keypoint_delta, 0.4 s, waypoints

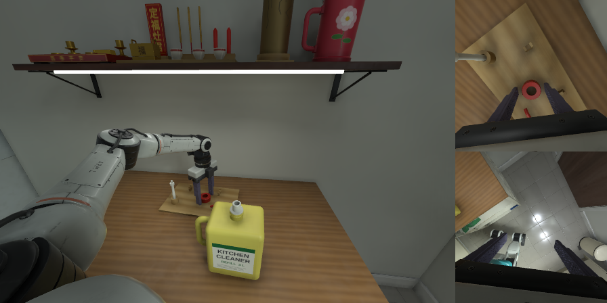R 415 178 -72, 0 100 0, 68 0 -73, 128. L -101 504 610, 0 100 0, 58 0 81, 70. Base. Head 47 25. Camera 1330, 0 42 91, 100 0 0

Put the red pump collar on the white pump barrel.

L500500500481500473518500525 B500500500
